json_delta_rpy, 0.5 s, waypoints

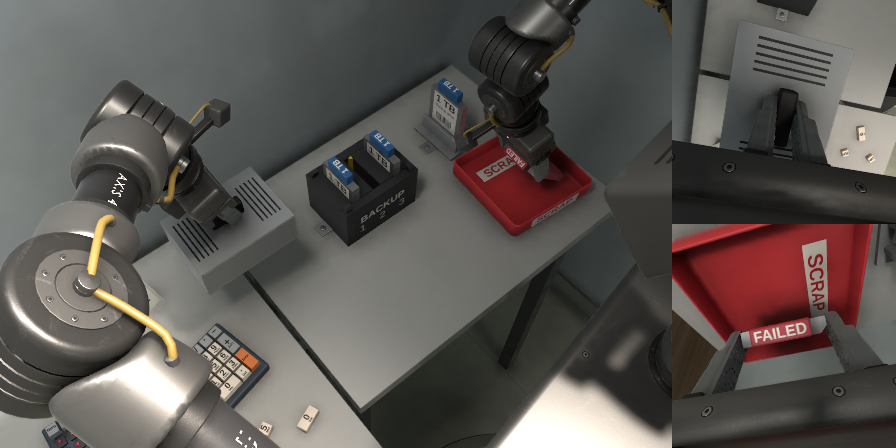R 392 -370 80, -8 -31 -95, 97 -25 0, 76. L 581 80 232, -5 -34 -94, -99 15 0, 15. Camera 102 324 968, 40 -37 -84, -72 -69 -5

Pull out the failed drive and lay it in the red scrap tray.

{"right": {"position": {"x": 5.9, "y": 19.5, "z": -41.1}, "rotation": {"roll": 12.2, "pitch": -3.1, "yaw": -0.2}, "grip": 0.65}, "left": {"position": {"x": 0.2, "y": -1.1, "z": 0.6}, "rotation": {"roll": 0.1, "pitch": 0.0, "yaw": 0.0}, "grip": 0.00}}
